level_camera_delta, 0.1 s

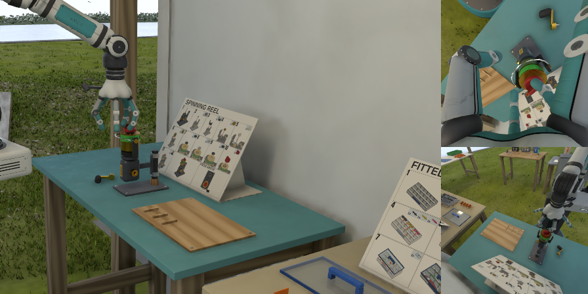R -317 429 1810, 0 100 0, 87 0 49, 71, tips 0 -45 146, 113 -37 129, 22 33 145, -27 36 147, -113 -36 129. Camera 655, 1 26 97, 100 -4 0

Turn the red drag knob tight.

R515501517500499501502t500500500i499500501m504501501r500500500l500500500
